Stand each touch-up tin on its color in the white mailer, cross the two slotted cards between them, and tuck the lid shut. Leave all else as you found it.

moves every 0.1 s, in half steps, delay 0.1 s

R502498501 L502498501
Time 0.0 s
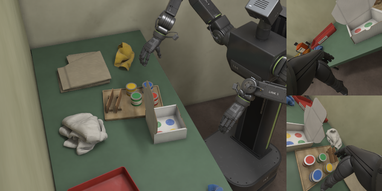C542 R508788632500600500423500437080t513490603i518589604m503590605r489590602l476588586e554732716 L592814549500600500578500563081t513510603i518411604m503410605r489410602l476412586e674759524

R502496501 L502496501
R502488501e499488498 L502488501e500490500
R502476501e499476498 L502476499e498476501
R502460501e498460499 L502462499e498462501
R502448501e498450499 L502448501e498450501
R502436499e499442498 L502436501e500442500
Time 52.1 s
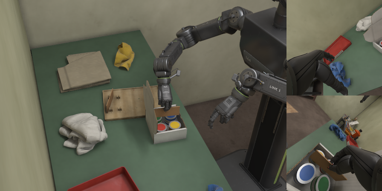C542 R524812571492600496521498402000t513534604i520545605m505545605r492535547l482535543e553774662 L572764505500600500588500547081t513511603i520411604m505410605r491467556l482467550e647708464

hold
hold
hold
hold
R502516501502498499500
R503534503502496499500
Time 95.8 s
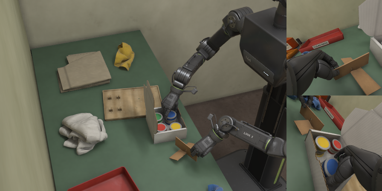C542 R530830580500600500434500425044t513500604i513577605m505536562r492534555l482532550e581793664 L553827520472593523574506567000t513467604i520455605m505455605r492464547l482465542e639773477

R509436462483502482500t500502500
R515460434476504473500
R518484414471504470500
R520506412474504472500
R519518424477504477500
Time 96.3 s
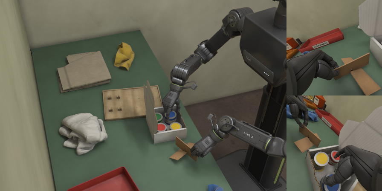C542 R532821570514598487432500427042t513501604i513577605m505536562r492534555l482532550e577794658 L553827520472593523574506567000t512467604i519456605m505455605r492464547l482465542e639773477

R514516451486502485500
R508510475492502492500
hold
hold
hold
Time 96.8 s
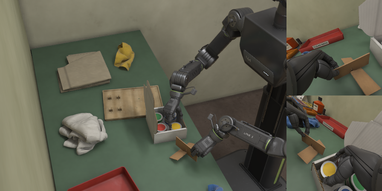C542 R534824561522595479431500428042t513501604i513577605m505536562r492534555l482532550e578797651 L553827520472593523574506567000t512467604i519456605m505455605r492464547l482465542e639773477

R502516501 Lt501489496i499506498m500505498
R504532499
R504542499
R502540499t500504500i500496500
R502528501t500506500i500494500
R502516501i500494500
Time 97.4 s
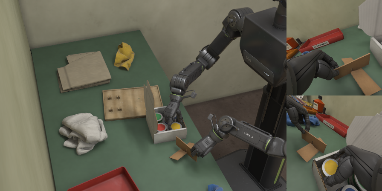C542 R535829561522595479431500428041t513502604i513576605m505536562r492534555l482532550e580798651 L553827520472593523574506567000t512466604i519456605m505455605r492464547l482465542e639773477

Rt500505500i500494500
Rt500502500i500497500
Rt500509500i500490500m500500499r500500499l500501499
Rt500516499i501483498m500500497r500500497l501500498
Rt501518499i502481498l501500498
Rt501520498i502480497m500500497l501500498
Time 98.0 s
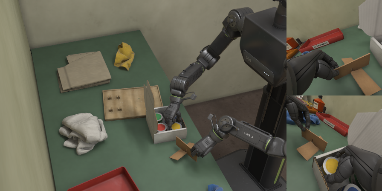C542 R535831561522595479431500428034t513507604i513571605m505536561r492534554l482533549e580798651 L553827520472593523574506567000t512466604i519456605m505455605r492464547l482465542e639773477

Rm500500497r500500498l501500498
Rr500500498l500500498
R499498504m500500497r500500498l500500498
R497498511
R494498516m500500498r500500498l500501498
R495500518
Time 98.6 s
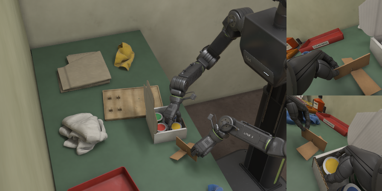C542 R535831561522595479431500428033t513508605i513570605m505536555r492533551l482533545e580798651 L553827520472593523574506567000t512466604i519456605m505455605r492464547l482465542e639773477

R495502514t500510499i501490499l500500499
R498502509t500501500i500500501m500500501r500500501l500499501
R500502506t500499500i500501500
Rt500498500i500501500 Lt502489496
Rt500498500i500501500
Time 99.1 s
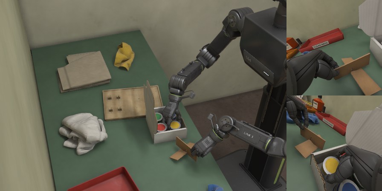C542 R534831564522595479431500428035t514506604i513572606m505536555r492533550l482533545e580797653 L553827520472593523574506567000t512466604i519456605m505455605r492464547l482465542e639773477

Rt500497500i500502500
Rt500496500i500505500m500500503r500500502l500500501
Rt499497500i500503500m500500505r500500503l500500502
Rm500500505l500500502
Rm500500504r499501503
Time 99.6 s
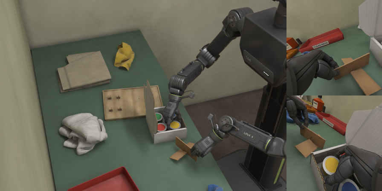C542 R533832564522595479431500428042t513502604i513577605m505536559r492533552l482533546e580797653 L553827520472593523574506567000t513467604i519455605m505455605r492464547l482465542e639773477

Rr500500502l500500501
Rr500500502l500500501
Rl500500501
Rl501500501
Rl501500502
hold
R502494499l500500501
R502478501
R502458499
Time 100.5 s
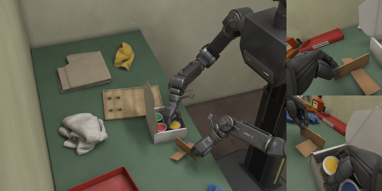C542 R533831564522595479431500428042t513501604i513577605m505536562r492534555l482533550e580797653 L553827520472593523574506567000t513467604i519455605m505455605r492464547l482465542e639773477

R505442495500504500500
R512436484500508500500
R525442462500510500500
R538454440500510500500
R547472419500508500500
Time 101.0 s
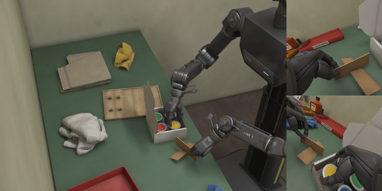C542 R536821560521595478428500430042t513501604i513577605m505536562r492534555l482532550e579797651 L553827520472593523574506567000t513467604i519455605m505455605r492464547l482465542e639773477

R550488410500508500500
R545500420
R537506436498504501500
R523504461
hold
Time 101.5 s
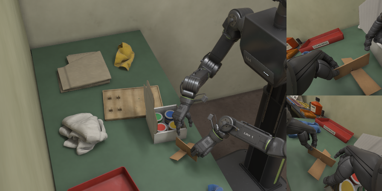C542 R544819545521595477425500434042t513502604i513577605m505536562r492534555l482532550e581801637 L553827520472593523574506567000t513467604i519455605m505455605r492464547l482465542e639773477

R505500495
hold
R502500501
hold
R504504501
R506514498
R506520498
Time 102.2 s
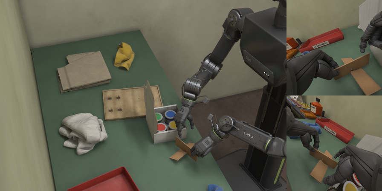C542 R545820543520595476425500434042t513502604i513577605m505536562r492534555l482532550e582802635 L553827520472593523574506567000t513467604i519455605m505455605r492464547l482465542e639773477

R504522499
R502520499 L502500501
R502518499 L502504501
R504516499 L504508499
R504516499 L504510499
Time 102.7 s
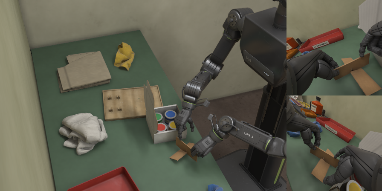C542 R545824543520595476425500434042t513502604i513577605m505536562r492534555l482532550e584802636 L553827520472593523574506567000t513467604i519455605m505455605r492464547l482465542e639773477

R504516499 L504510499
R502520499i499500500 L502510499
R502518499 L500508500
hold
Ri499499500 L501502502
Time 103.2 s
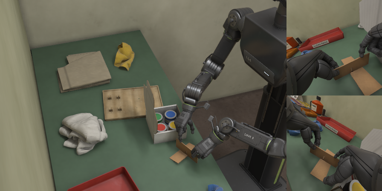C542 R546827542520595476425499434042t513501604i513577605m505536562r492534555l482532550e584802636 L553829519472593523574506567000t513467604i519455605m505455605r492464547l482465542e640774477

hold
hold
R502482506497504495500
R499460513489508490500 L501496502
R492442533481512484500 L501490502
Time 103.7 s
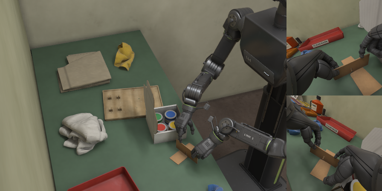C542 R546827542520595476425499434042t513501604i512577605m505536562r492534555l482532550e585802636 L553830519472593523574506567000t513467604i519455605m505455605r492464547l482465542e640774478

R488434557476516480500 L501482502
R483432575473518476500 L502474501
R481436584473518476500 L502470501e494484491
R483446575476514480500 L502476501
R487456559481512484500
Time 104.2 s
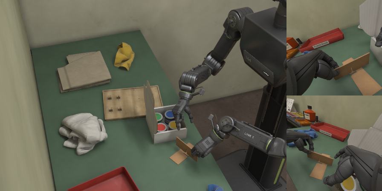C542 R544815552529587459418501442042t513502604i512576605m505536562r492534555l482532550e587802645 L553826519472593523574505567000t513467604i519455605m505455605r492464547l482465542e640773477

R491472538
R497486519494504493500
R500494508
hold
hold
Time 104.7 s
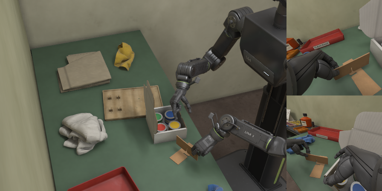C542 R542809559533580451415502447042t513502604i512576605m505536562r492534555l482532550e588800651 L553825519472593523574506567000t513467604i519455605m505455605r492464547l482465542e640772476

hold
Ri501501500m500500501
Rt500497500i502504500m500501510 Lt502490497m499506497
Rt500493500i505509500m499509527
Rt500490499i505510499m499533539
Rt500491499i505506500m500550531
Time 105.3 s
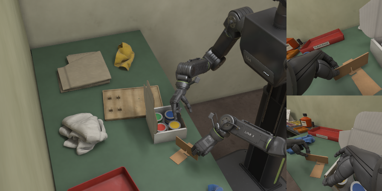C542 R542809560534580451415503447052t513497605i516583605m504540582r492534555l482532550e588800652 L553825519472593523574506567000t513467604i519455605m505456605r492464547l482465542e640772476

Ri503504499m501538515
Rm501522501
Rm501510500
Rm501506500
Rm500503500
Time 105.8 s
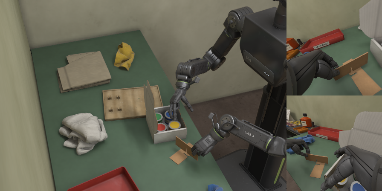C542 R542809560534580451415503447080t513490603i519589604m505588606r492534555l482532550e588800651 L553825519472593523574506567000t513467604i519455605m505456605r492464547l482465542e640772476

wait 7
Lt501489496
Rt500506501i500495501m500498500
R500500508495502495500t500512501i500489501m500492500
R496500516487504489500t500515501i500485501m500488500 L501496502
R492500525478508481500t500513500i500487500m500488500 L501488502507498502500
R487498530470510475500t500512500i500488500m500488500 L499476502516498504500
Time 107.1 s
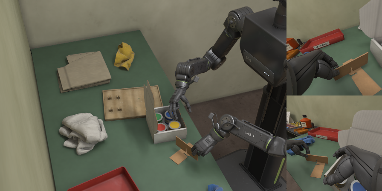C542 R541809561536577447415503448062t513503605i519575605m505580605r492534555l482532550e589800652 L553825519472593523574505567000t513467604i519455605m505456605r492464547l482465542e640772476

R487498535467512470500t500514500i500488500m500488500 L499464504527496509500
R487498537464512468500t500515500i500488500m500488500 L498454507537496513500
R488498539464512468500t500512500i500488500m500488500e533500516 L497450513542496516500
R488498539464512468500t500503500i500495500m500488500 L496450522543498515500
R488498539464514468500t500503500i500496500m500495500 L494456531544498517500
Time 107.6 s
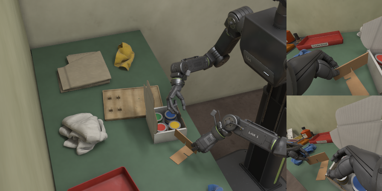C542 R539808567545555429413510453025t513522605i519557605m505561605r492534555l482532550e594800658 L552817521465584541572496570000t513467604i519455605m505456605r492464547l482465542e644770474

R487500537464514468500t500500499i500499500m500497500 L492462541544498517500
R486500539464514468500t500505499i500496499m500499499 L491468550544500517500
R487500537464514468500t500501500i500499500m500498500 L490474556544500517500e508520512
R487500537464514468500t500501500i500499500m500498500 L489480565544500517500
R489500536464512468500t500505499i500497499m500496499r500500499l500501499 L488484572546502517500
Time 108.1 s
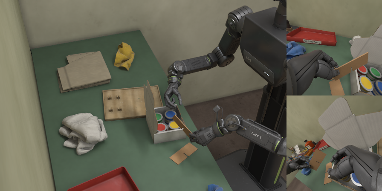C542 R536807574546525415412519457018t513524604i520554605m505556605r492534555l482532550e600800659 L550810531456564563572484567000t513467604i519455605m505456605r492464547l482465542e647772474

R489500536464512468500t500500501i500501500m500499500r499500500l500500501 L488490578546502517500
R489500536464512468500l500500501 L487496582546502517500
R488500534464512468500t500497501r500500501 L486498585544502517500
R490500534464512468500t500499500 L486502587544504517500
R491500529470512473500 L487506584544504517500e501562566
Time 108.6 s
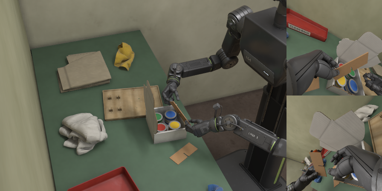C542 R533806580541494409414529459018t513524605i520555605m505555605r491534556l482533550e605801656 L547807547451536579576473559000t513467604i519455605m505456605r492464547l482465542e647781482

R494500522475510478500 L488508580543504515500
R498500515484506486500 L492510569537502513500
L493506552530502511500t500489496m500505498
L496504532519502507500
L498502517
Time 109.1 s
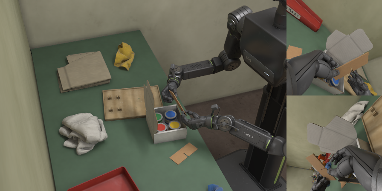C542 R531806584535476409415534459018t513524605i520555605m505555605r492534556l482533550e608802653 L544808561451510587580466549000t512467604i519455605m505455605r492464547l482465542e648793495

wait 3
L502498499
hold
hold
R503498497 L502498499
hold
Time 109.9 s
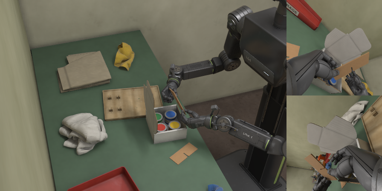C542 R531806584534476409415534459018t513524605i520555605m505555605r492534556l482533550e608802653 L544808563451507587581466548000t512467604i519456605m505455605r492464547l482465542e648794498

L502498499
hold
hold
R505494488502500501500
R510490477502498501500
R512484468
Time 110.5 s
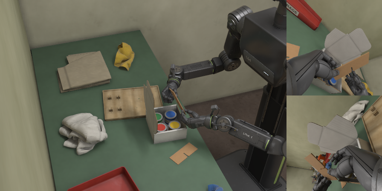C542 R532806583535477409415534459018t513524605i520555605m505555605r492534556l482533550e609803653 L544808562451507587581466548000t512467604i519456605m505455605r492464547l482465542e648794497

R513482465502498499500
R512484466
R511486470t500504500i500498500m500497500
R509490479t500506500i500495500m500495500
Rt500506500m500495500
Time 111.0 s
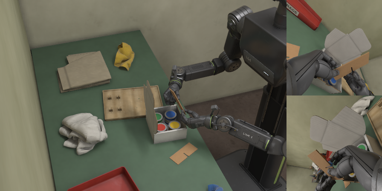C542 R534803576536478409416535459015t513526605i520554605m505553605r492534556l482533550e609803652 L544808562451507587581466548000t512467604i519456605m505455605r492464547l482465542e648794497

R505496495t500506500i500495500m500495500
Rt500505500i500495500m500495500
Rt500505500i500495500m500495500
Rt500505500i500495500m500495500
Rt500502499m500499499
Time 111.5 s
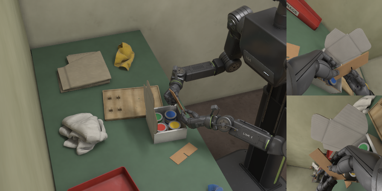C542 R534802575535478409416535459001t513533605i520546606m505546606r492534556l482533550e609803651 L544808562451507587581466548000t512467604i519455605m505455605r492464547l482465542e648794497

Rt500507497i500498499m500498498r500500499l500500499
Rt501512495i499496498m500496497r500500497l500500498
Rt501514494i499495497m500494497l501500498
Rt501512495l501500498
Rr500500498l501501498
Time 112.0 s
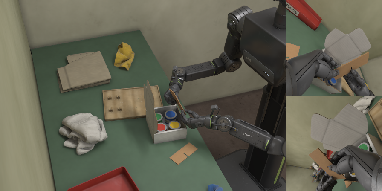C542 R534802575535478409416535459000t513535604i520546605m506546605r492534553l482533548e609803651 L544808562451507587581466548000t512467604i519456605m505455605r492464547l482465542e648794497

Rr500500498 Lt501495498i500503499m500503498
Rt501512496r500500498l500500498 Lt499500500i500501500m500501500
Lt500501500i500499500m500499500
Rr500500498l500500498 Lt500501500i500498500m500498500
Lt500502500i500497500m500497500
Rr500500498l500501498 Lt500502500i500497500m500497500
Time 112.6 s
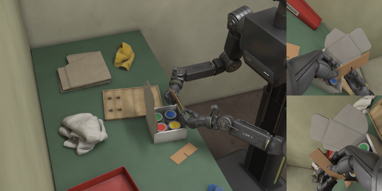C542 R534802575535478409416535459000t513535604i520546605m506546605r492533551l482533545e609803651 L544808562451507587581466548002t512469605i520454605m505454605r492464547l482465542e648794497

Lt500507500i500492500m500492500r500501503l500501503
Ll500501502
Rr500501499l500501499 Lr500502506l501502504
Ll500501502
Lr500500503l501502503
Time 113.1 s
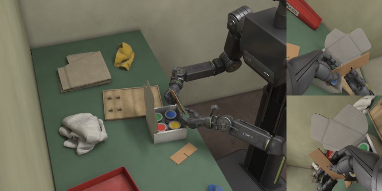C542 R534802575535478409416535459000t513535604i520546605m506546605r492534548l482534543e609803651 L544808562451507587581466548017t512475605i520446605m505446605r492465551l482466545e648794497

Lr500500502l501501502
Rr499501499 L504494491t500505500i500495500m500495500r500500502l501501502
L510486475t500510500i500490500m500490500
R500500500502498506500 L513482463492506502500t500515500i500485500m500485500l500500501
R498500499506494513500 L510484462483514507500t500517500i500483500m500483500
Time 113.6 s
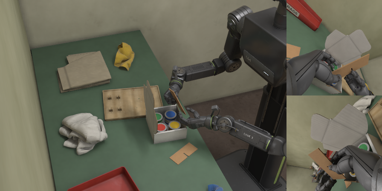C542 R534802575536478409416534459000t513535604i520546605m506546605r491535547l482535543e609803651 L544807560451507587581466548032t512482605i520438606m505438606r492466555l483468549e648793496

R495502497508488523500 L506488467473524509500t500515500i500486500m500486500
R493502496511482532500 L502492470468528511500l500499501
R489502497512478538500 L500496469464530512500
R491502498515476541500 L501500467464530512500
R491500498516474543500 L499500467464530514500i500499500
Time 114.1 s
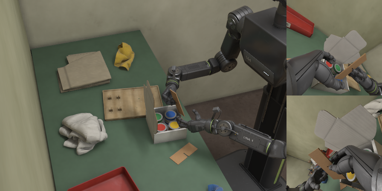C542 R533803575547491412415522452000t513535604i520546605m506546605r491535547l482535543e603803652 L545806554465522591590480540065t512500605i520422606m505422606r492466555l482467550e643782483

R493500498516474543500 L499502467464532514500
R493500498516476543500 L497504468464532512500
R493500496516476543500 L497508466462532512500
R493500496514476544500e447484510 L497508466462530512500
R495498495514474544500e442478522 L495510466462530512500
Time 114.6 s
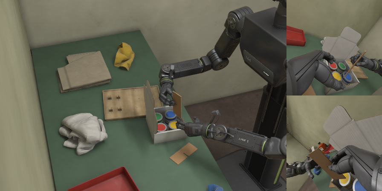C542 R532805574561516422421503439000t513535604i520546605m506546605r491535547l482535543e593801653 L545808548481542589597496522066t512500605i520421606m505422606r492466555l482467550e634766474

R495498497516474543500 L494512469464530512500
R497498497516474543500 L494514471464532512500
R495498497516476543500e446470523 L492516471462532512500
R497500497514476544500 L493516473462532512500
R497500497516476543500 L493518475462530512500
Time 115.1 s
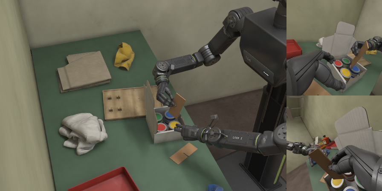C542 R531805574564542436434488426000t513535604i520546605m506546605r491535547l482535543e582797656 L544811541495562578600508501066t512500605i520421606m505422606r492466555l482467550e625752471

R497500497516476543500e449468518 L494518477464530512500
R497500495516474543500e447466518 L492520477462530512500
R497502495516474543500 L490522478462530512500
R497502495513474542500 L490522480462532512500
R497502495513476542500 L488524480462532512500
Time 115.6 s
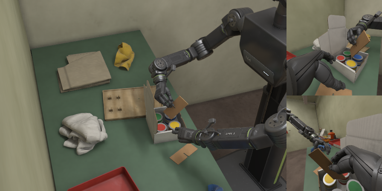C542 R529807573557567453454479414000t513535604i520546605m506546605r491535547l482535543e572791660 L543816536503580560597513477066t512500605i520421606m505422606r492466555l482467550e616742473

R496502493514476544500e463476502 L488526480464530512500
R498502492516476543500e459468509 L489528482464530512500
R496504493516476543500e460468507 L489530482464530514500
R497504495516474543500 L489530482462532514500
R497504495514474544500t502512496m499493497r500501500 L489532482462530512500
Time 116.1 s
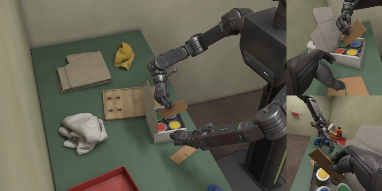C542 R528808572541586469476478406000t513535604i520546605m506546605r491535547l482535543e565786661 L540822531506593537588512454066t512500605i520421606m505422606r492466555l482467550e608737478

R498506492514474544500 L487534483462530512500
R496506493515476541500 L487536481464530512500
R496506493515476541500 L487540481464530512500
R496506493516476543500 L487538481466528513500
R498508492514474544500 L490532484472524510500
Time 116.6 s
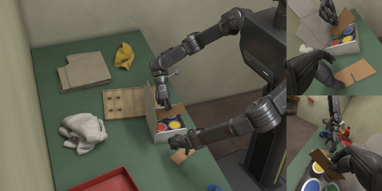C542 R526810571518597483498483401000t514535605i520546605m505545605r491536547l482535543e561783660 L537830526504599512575505435066t512500605i520421606m505422606r492466555l482467550e601736484

R498508492514474544500 L494522487479516508500
R498508494515474541500 L498512492
R498506494515478540500
R498506494511482532500
R501504496506486523500
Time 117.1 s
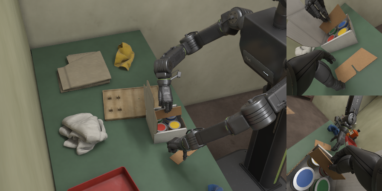C542 R524812570491599494518496402000t514535605i520546605m505545605r491536547l482535543e558781658 L535834524500600500569500428066t512500605i520421606m505422606r492466555l482467550e598736488

R501502498504492514500
R502500499
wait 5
L504500501
hold
hold
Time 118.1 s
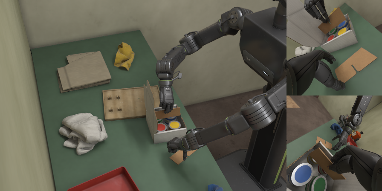C542 R524813570484599496523500403000t514535605i520546605m505545605r491536547l482535543e558781658 L536834524500600500569500428066t512500605i520421606m505422606r492466555l482467550e598736488

hold
R501516504495498503500
R502534508489494505500
R502556508
R502566506
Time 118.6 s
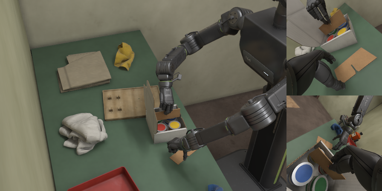C542 R523816570483598492525497403000t514535605i520546605m505545605r491536547l482535543e559781659 L536834524500600500569500428066t512500605i520421606m505422606r492466555l482467550e598736488

R502570501
R502564501
R502550499
R502536501t501509497i499496499m499495498
R504520501t500503499i500499500m500498499
